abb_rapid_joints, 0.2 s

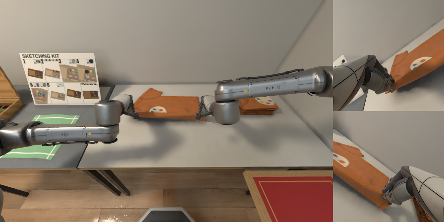R joints 82 64 -89 126 -151 70 -82, 589 -183 80, 27 0 -96, 96 0 27, 0, tips 17 43 135, 26 55 136, 7 55 135, -11 51 131. L joints 49 60 -72 133 9 -81 91, 592 181 83, 29 0 -96, -96 0 -29, 0, tips 17 -40 135, 25 -52 135, 6 -53 136, -11 -52 132. Torso joints 641. Base. Head 0 46. Camera 136 0 560, 69 0 -72, 0 -100 0
T_ROB_R: MoveAbsJ [81.7,64.2,-89.4,126.4,-150.8,70.5,-81.8], vmax, fine, tool0;
T_ROB_R: g_MoveTo 0.0;
T_ROB_R: Set_thumb [17.3,42.9,134.5];
T_ROB_R: Set_index [26.0,55.0,135.9];
T_ROB_R: Set_middle [7.1,55.4,134.9];
T_ROB_R: Set_ring [-11.2,51.3,131.4];
T_ROB_L: MoveAbsJ [49.1,59.6,-71.9,133.5,8.5,-81.4,90.9], vmax, fine, tool0;
T_ROB_L: g_MoveTo 0.0;
T_ROB_L: Set_thumb [16.7,-40.0,135.5];
T_ROB_L: Set_index [25.1,-52.3,135.1];
T_ROB_L: Set_middle [5.9,-53.3,136.0];
T_ROB_L: Set_ring [-11.1,-51.7,131.6];
Set_torso [640.8];
Set_base [0.0,0.0,0.0];
Set_head [0.1,46.1];

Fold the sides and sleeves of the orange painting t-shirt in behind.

T_ROB_R: MoveAbsJ [79.4,63.8,-89.7,130.2,-153.8,73.8,-79.4], vmax, fine, tool0;
T_ROB_R: Set_thumb [18.7,58.6,128.8];
T_ROB_R: Set_index [23.4,46.1,132.4];
T_ROB_R: Set_middle [6.6,51.9,133.2];
T_ROB_R: Set_ring [-11.2,51.5,131.4];
T_ROB_L: MoveAbsJ [46.0,59.4,-73.2,135.8,5.0,-83.1,91.8], vmax, fine, tool0;
T_ROB_L: Set_thumb [18.7,-59.9,128.5];
T_ROB_L: Set_index [22.5,-43.7,132.1];
T_ROB_L: Set_middle [5.8,-48.1,133.5];
T_ROB_L: Set_ring [-11.1,-52.1,131.2];
Set_base [0.0,0.2,0.0];
